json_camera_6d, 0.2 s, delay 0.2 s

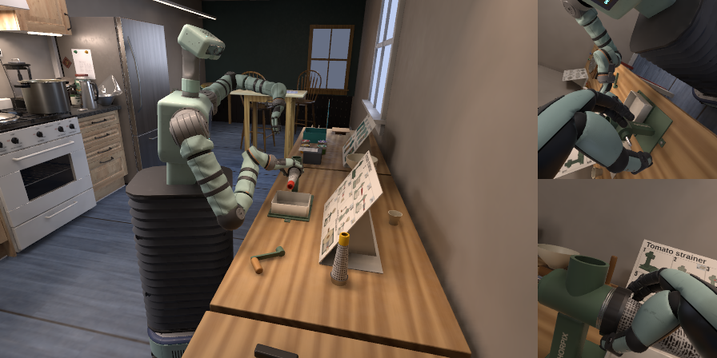R 106 -27 1268, 46 53 71, 89 -27 -38, 53, tips 13 6 104, 19 75 105, 4 69 105. L 47 -235 1458, 20 93 31, 28 -36 89, 45, tips 13 -10 104, 20 -68 106, 6 -68 105. Base. Camera 598, 2 -93 -37
{"right": {"position": [0.106, -0.027, 1.268], "rotation": [0.010, -0.801, 0.599, 0.887, -0.270, -0.376], "gripper": 0.053, "thumb": [0.013, 0.006, 0.104], "index": [0.019, 0.075, 0.105], "middle": [0.004, 0.069, 0.105]}, "left": {"position": [0.047, -0.235, 1.458], "rotation": [-0.938, 0.097, 0.333, 0.280, -0.355, 0.892], "gripper": 0.045, "thumb": [0.013, -0.010, 0.104], "index": [0.020, -0.068, 0.106], "middle": [0.006, -0.068, 0.105]}, "base": [0.000, 0.000, 0.000]}

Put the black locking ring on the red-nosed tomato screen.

{"right": {"position": [0.106, -0.027, 1.268], "rotation": [-0.119, -0.785, 0.608, 0.816, -0.426, -0.391], "gripper": 0.067, "thumb": [0.013, -0.002, 0.104], "index": [0.019, 0.083, 0.105], "middle": [0.005, 0.081, 0.105]}, "left": {"position": [0.046, -0.236, 1.458], "rotation": [-0.938, 0.096, 0.332, 0.280, -0.355, 0.892], "gripper": 0.045, "thumb": [0.012, -0.010, 0.104], "index": [0.020, -0.068, 0.105], "middle": [0.005, -0.068, 0.105]}, "base": [0.000, 0.000, 0.000]}
